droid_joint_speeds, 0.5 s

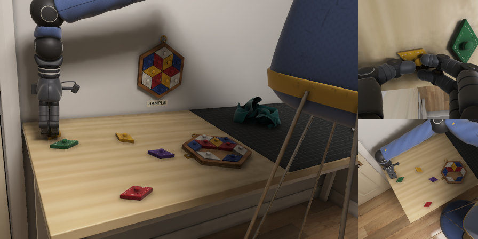R joints 82 -8 -114 59 -66 4 7, 813 222 816, 1 0 -100, -89 47 -1, 5, tips 0 -16 159, 15 13 161, -15 9 160. Torso joints 831. Base. Camera -49 601 1216, 62 -71 -34, -72 -69 12

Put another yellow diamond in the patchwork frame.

[0.04, 0.03, 0.02, 0.08, -0.04, 0.00, 0.06, 1.00, 0.000, 0.002, -0.002, 0.000, -0.004, -0.002, 0.000, -0.002, 0.000, 0.002, 0.000, 0.000, 0.000]
